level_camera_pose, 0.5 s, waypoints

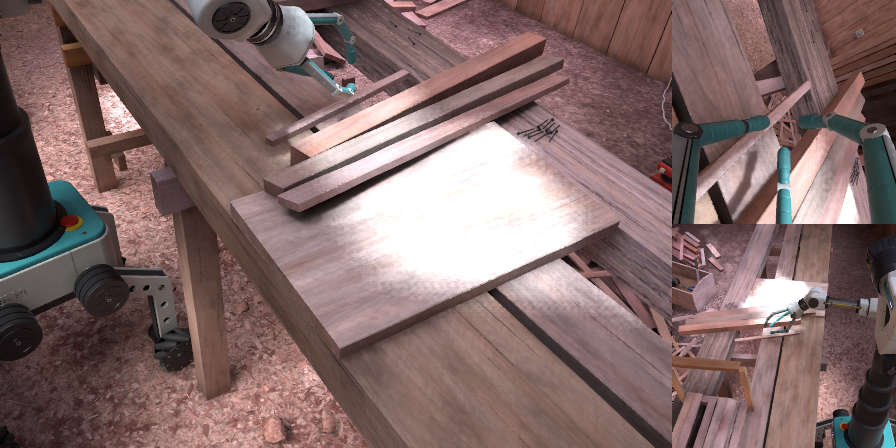R 34 436 895, 53 60 60, 85 -39 -36, 37, tips 0 -25 200, 21 13 200, -22 12 200. Camera 1203, 3 64 77, 100 -5 0
R508609474553560560585461464037t500500500i500500500m500500500

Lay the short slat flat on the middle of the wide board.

R511619479553560559585460464037t500501500i499499500m501500500
